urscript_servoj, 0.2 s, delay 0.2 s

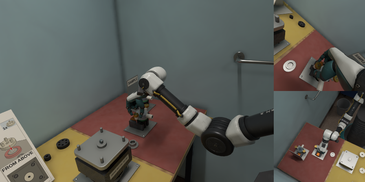R joints 45 9 85 10 -89 -4, 634 -285 111, 0 0 -100, 100 6 0, 20, tips 15 22 124, 15 72 125, 6 43 74, -10 40 66, -21 39 59. Torso joints 285. Base. Camera 232 261 526, 53 -75 -40, -83 -55 -7
servoj([0.7776, 0.1550, 1.4918, 0.1829, -1.5446, -0.0623])
rq_move(201)
set_thumb([0.015, 0.022, 0.124])
set_index([0.015, 0.072, 0.125])
set_middle([0.006, 0.043, 0.074])
set_ring([-0.010, 0.040, 0.066])
set_little([-0.021, 0.039, 0.059])
set_torso([0.285])
set_base([0.000, 0.000, 0.0000])

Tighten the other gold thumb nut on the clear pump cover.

servoj([0.7961, 0.2175, 1.4739, 0.3848, -1.5622, -0.2493])
rq_move(200)
set_thumb([0.014, 0.022, 0.124])
set_middle([0.006, 0.043, 0.075])
set_little([-0.022, 0.039, 0.059])
set_base([0.000, 0.000, -0.0003])
